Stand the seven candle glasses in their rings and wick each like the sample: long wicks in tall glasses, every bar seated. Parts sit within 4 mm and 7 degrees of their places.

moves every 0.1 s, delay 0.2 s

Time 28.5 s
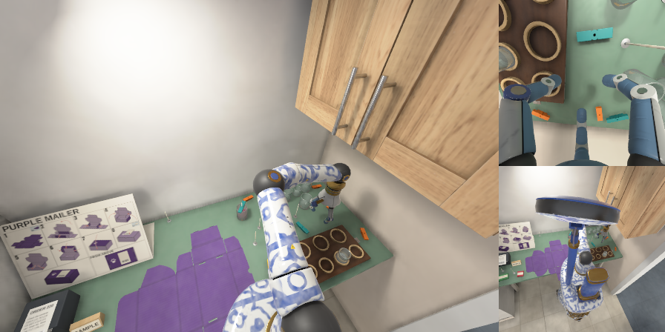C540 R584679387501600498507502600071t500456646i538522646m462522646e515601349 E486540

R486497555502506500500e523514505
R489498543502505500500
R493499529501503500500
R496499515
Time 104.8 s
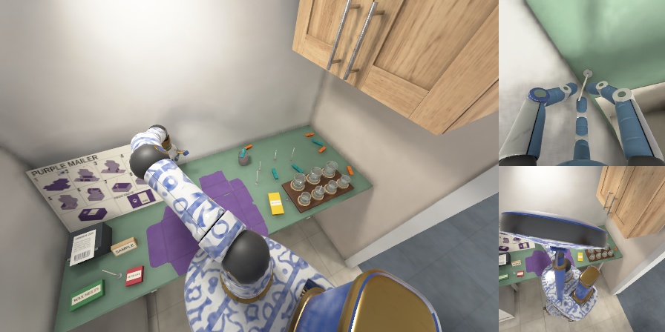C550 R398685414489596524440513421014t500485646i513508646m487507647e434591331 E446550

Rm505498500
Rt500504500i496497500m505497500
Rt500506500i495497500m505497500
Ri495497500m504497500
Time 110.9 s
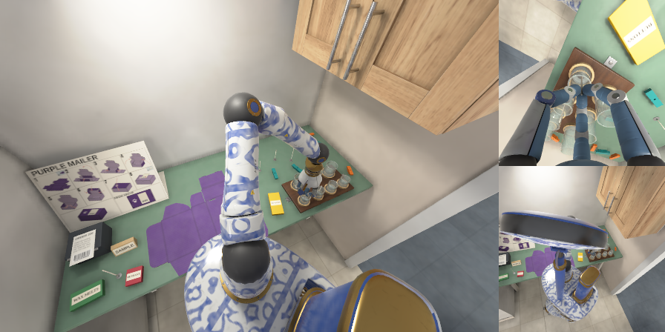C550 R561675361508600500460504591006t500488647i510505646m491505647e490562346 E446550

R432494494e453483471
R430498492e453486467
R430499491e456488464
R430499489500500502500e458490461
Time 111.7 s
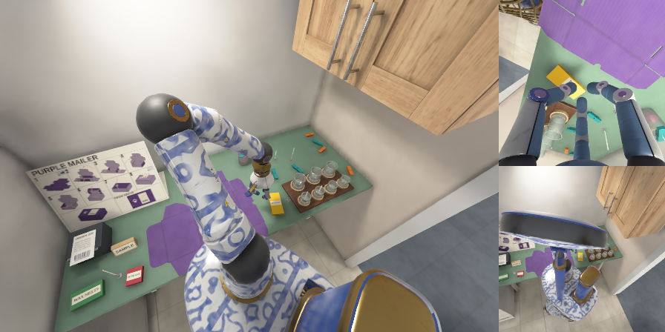C550 R506670354507600501460502592020t500482647i515509646m484509647e454551315 E446550

R432499480e474501449
R433499478e478502448
R434499477e483503448
R433499474500499502500e488504449
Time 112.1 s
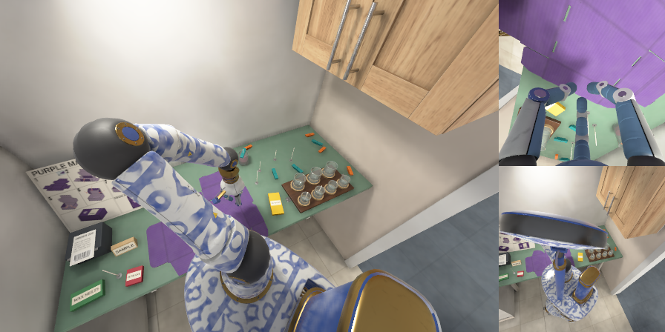C550 R475670345506600500460502592020t500482647i515509646m484509647e442551294 E446550

R434499473e491506451
R436498471500500502500e494507454
R437498470e496509457
R437499467499500502500e498511460
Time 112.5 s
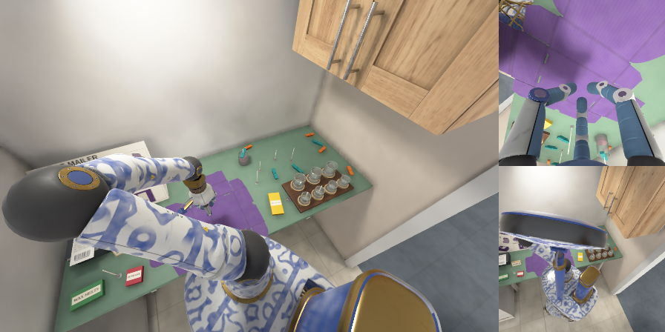C550 R451669336505600501459501591020t500482647i515509646m484509647e438553272 E446550

R437499465e499512463
R439499464e500513466
R439499463500500502500e500513469
R440499461e500515472
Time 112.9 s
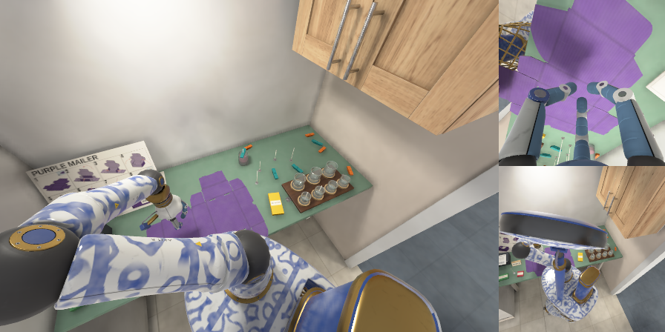C550 R422669320503600501459501591020t500482647i515509646m484509647e437559256 E446550

R442499460e499516475
R442499458499500502500e498517478
R444499457e497517481
R447499457e496518484
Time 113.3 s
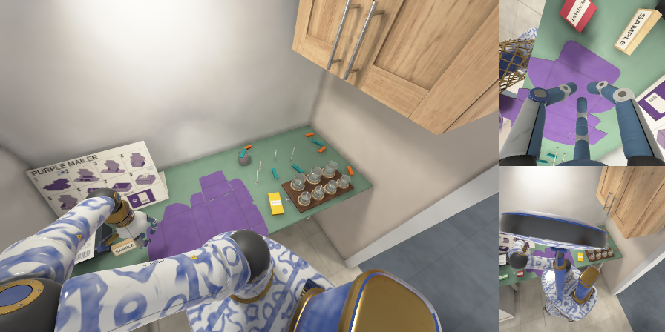C550 R397668304502600501460500591020t500482647i515509646m484509647e436565244 E446550

R452499460500500502500e495517487
R462500468e495515491
R474500477
R486500488
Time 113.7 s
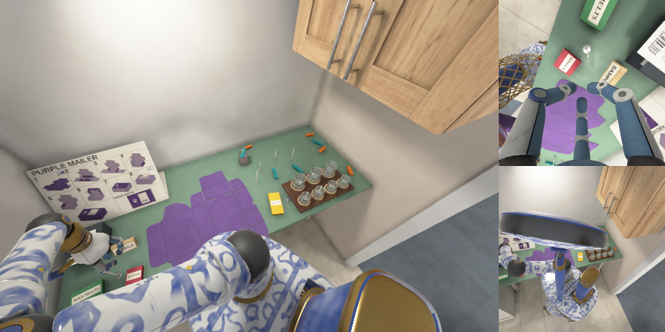C550 R378668287500600501460499591020t500482647i515509646m484509647e435573238 E446550

hold
hold
hold
hold
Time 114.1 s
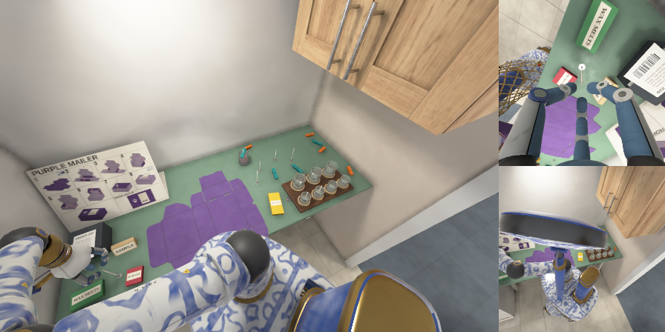C550 R374668284500600501460499591020t500482647i515509646m484509647e434574238 E446550

R500512500
R500523500
R500526500
R501521500
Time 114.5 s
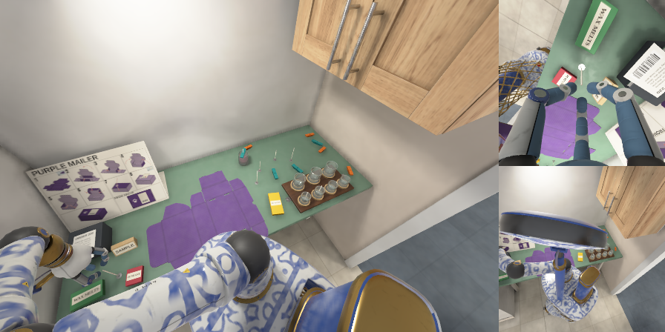C550 R374671284500600501460499591020t500482647i515509646m484509647e433576238 E446550

R500512500
hold
hold
hold
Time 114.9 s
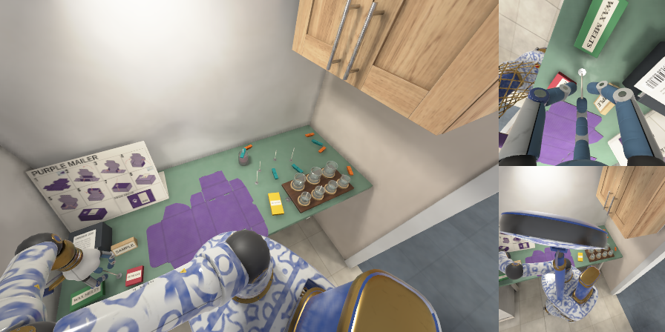C550 R374678284500600501460499591020t500482647i515509646m484509647e431579238 E446550

Rt500506500i496498500m505497500
hold
Rt500506500i496498500m505497500
Rt500506500i496498500m505497500
Rt500506500i496498500m505497500
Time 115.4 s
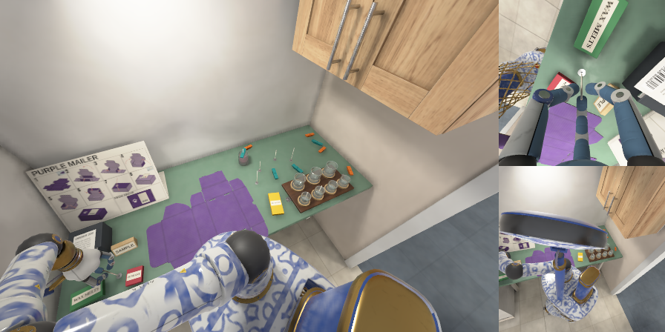C550 R374678284500600501460499591009t500489647i512507646m489506647e431579238 E446550

Rt500506500i496497500m505497500
Ri496497500m505497499
Rt500502499i499499499m502499499
Rt500503498i496498497m505498497
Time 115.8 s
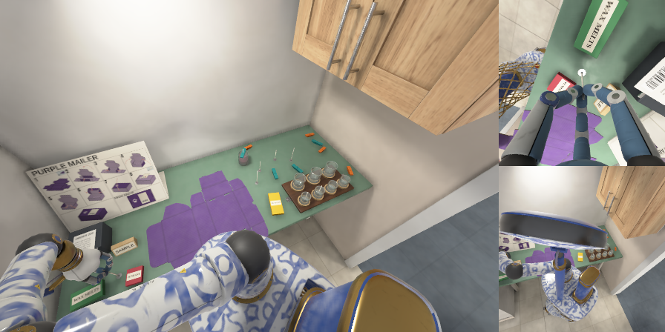C550 R374678284500600501460499591000t500494648i509505647m493504648e431579238 E446550

hold
R501499500m504498498
R501497500
R501492501e502498499
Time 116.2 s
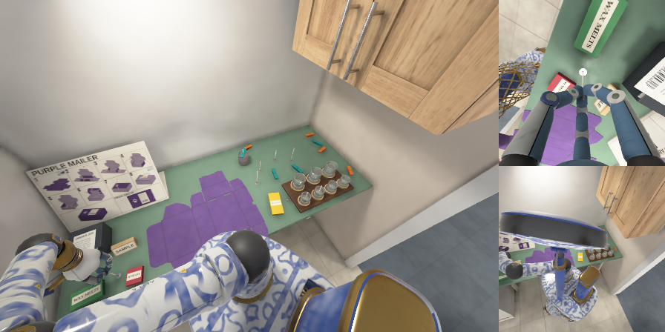C550 R374678284500600501460499591000t500494647i509505646m494504647e431579238 E446550

R502488502e503495499
R509482507e506488501
R518474515e511479503
R530472523e514474505
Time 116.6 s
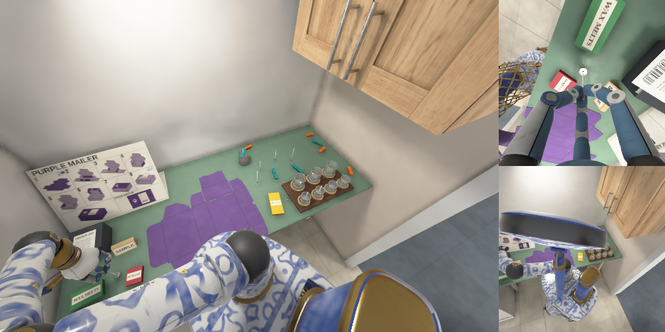C550 R377672286499600501460499591000t500494647i509505646m494504647e433576238 E446550

R540474531e515472508
R546480536e514473512
R549485539e512475515
R550488540e510478518
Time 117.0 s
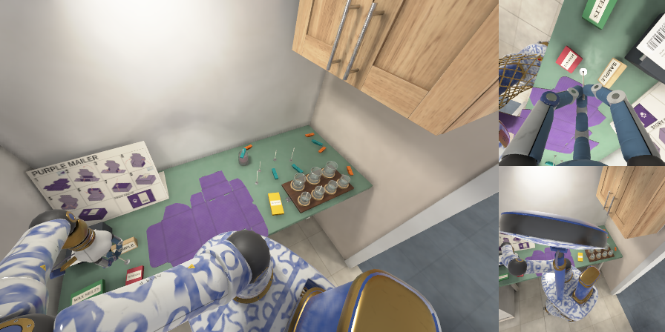C550 R391663297499600500460499591000t500494647i509505646m494504647e439564241 E446550

R551490540500500499500e508480520
R551492541e506482523
R551492540e505483525
R551492541e505484527
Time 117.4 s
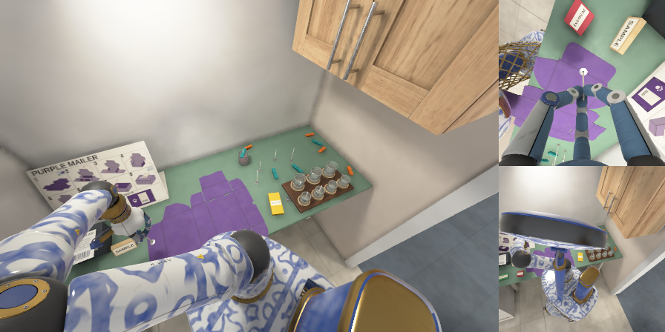C550 R412659313499600500459500591000t500494647i509505646m494504647e443555250 E446550

R551492540e505485529
R549492539e504488530
R546492536e504490530
R538494531e503493526
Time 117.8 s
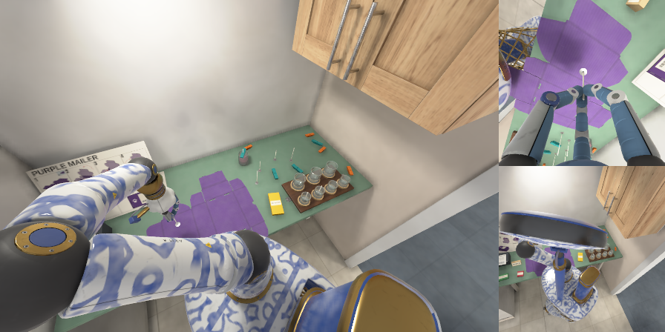C550 R433656329499600500459500591000t500494647i509505646m494504647e446548262 E446550

R528496523e502495520
R517497514e500498512
R507498506
hold
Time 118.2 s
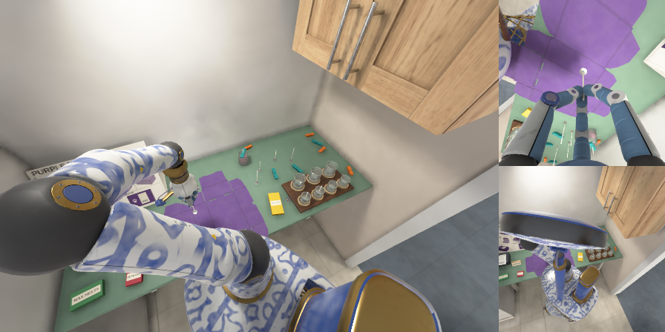C550 R445654339499600500459500591000t500494647i509505646m494504647e447545271 E446550

R500500500
hold
B500498497
B499494487
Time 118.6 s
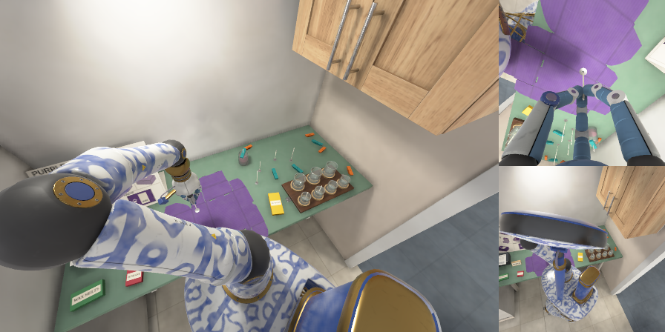C550 R446654339500600500459500591000t500494647i509505646m494504647e447546271 E446550

B498489472
B496483457
B495477444
B494473435
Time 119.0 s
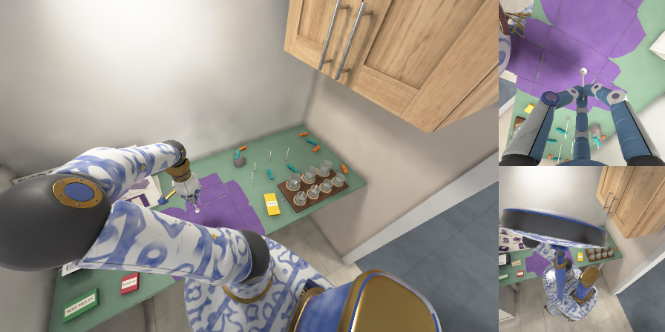C550 R446654339500600501459500591000t500494647i509505646m494504647e447546271 E446550

B493471428
B493470425
B493470424
B493471427
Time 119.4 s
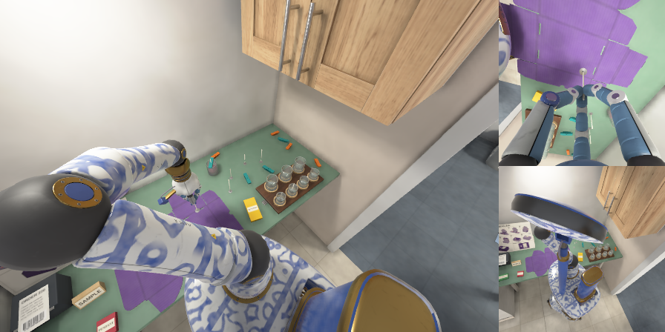C550 R446654339500600500459500591000t500494647i509505646m494504647e447546271 E446550

B493473434
B495477443
B496481454
B498487468
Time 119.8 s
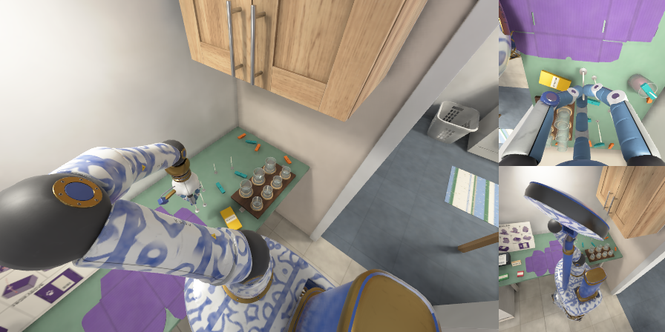C550 R446654339500600500459500591000t500494647i509505646m494504647e447546271 E446550

B499493484
hold
hold
hold
